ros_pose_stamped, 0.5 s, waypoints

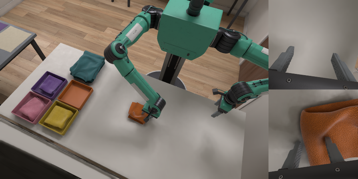R 558 -34 21, 0 -22 -98, -2 -98 22, 49. L 435 327 203, 8 -10 -99, -99 9 -9, 79. Base. Camera 973 9 1049, -47 -17 -86, -40 92 4
right_pose: {position: {x: 0.5576, y: -0.0341, z: 0.0211}, orientation: {x: 0.994, y: -0.010, z: 0.003, w: 0.109}}
right_gripper: {position: 0.0492}
left_pose: {position: {x: 0.4350, y: 0.3269, z: 0.2034}, orientation: {x: 0.672, y: -0.738, z: 0.067, w: 0.004}}
left_gripper: {position: 0.0795}
base: {forward: 0.0000, left: 0.0000, turn_left: 0.000}

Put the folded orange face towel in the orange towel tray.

right_pose: {position: {x: 0.5571, y: -0.0386, z: 0.0200}, orientation: {x: 0.993, y: -0.010, z: 0.005, w: 0.117}}
right_gripper: {position: 0.0432}
left_pose: {position: {x: 0.4352, y: 0.3267, z: 0.2035}, orientation: {x: 0.672, y: -0.738, z: 0.067, w: 0.004}}
base: {forward: -0.0001, left: 0.0001, turn_left: 0.000}
